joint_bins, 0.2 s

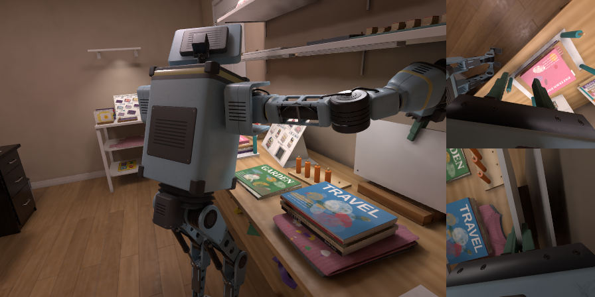R joints 108 104 -73 68 103 -103 -87, 253 -731 271, 19 25 -95, 83 -56 2, 8. L joints 108 66 -66 127 105 -108 -29, 362 299 292, 0 -2 -100, 100 -2 0, 50. Torso joints 465. Base. Camera -752 -722 535, 75 58 -31, 59 -80 -7

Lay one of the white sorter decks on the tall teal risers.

141 149 125 168 130 140 142 0 128 128 128 128 128 128 128 117 128 128 128 128
